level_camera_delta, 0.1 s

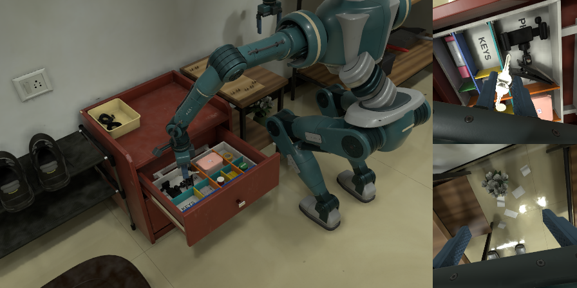R 208 788 1839, 1 100 0, 83 0 55, 110. L -178 959 1013, 0 100 1, -20 -1 98, 24. Base. Camera 1386, -4 64 77, 100 7 0

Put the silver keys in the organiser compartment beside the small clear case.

R500500500 L502533457499490500476 B500500500
